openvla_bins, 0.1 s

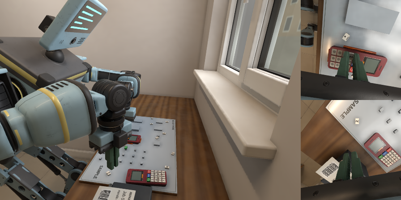R -109 183 497, -5 94 34, 60 -24 76, 6. L -128 150 805, -5 94 34, 99 9 -10, 9. Base. Camera 460, 4 -94 -34

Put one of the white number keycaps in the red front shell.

128 128 128 128 128 128 18 128 128 128 128 128 128 57 128 128 128
